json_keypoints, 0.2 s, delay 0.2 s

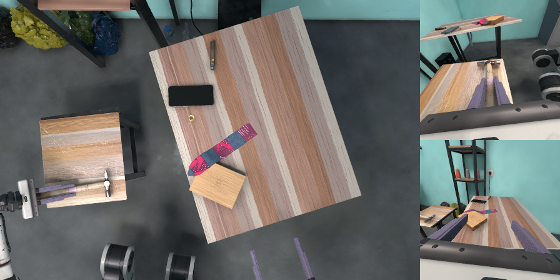R 382 -416 773, 87 40 -29, 39 -92 -11, 128. L 429 292 553, 28 -81 -51, -94 -33 0, 23. Camera 615 -193 1933, 5 2 -100, 15 -99 -1
{"right": {"points": [278.1, -463.8, 807.9, 353.9, -348.1, 780.8, 410.9, -483.8, 765.2]}, "left": {"points": [394.6, 389.9, 613.9, 408.4, 285.4, 552.8, 449.0, 299.5, 552.8]}}

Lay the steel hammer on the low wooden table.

{"right": {"points": [278.0, -463.9, 807.6, 353.8, -348.2, 780.6, 410.9, -483.9, 765.0]}, "left": {"points": [395.4, 378.8, 623.8, 420.6, 276.7, 565.1, 439.9, 283.5, 565.1]}}
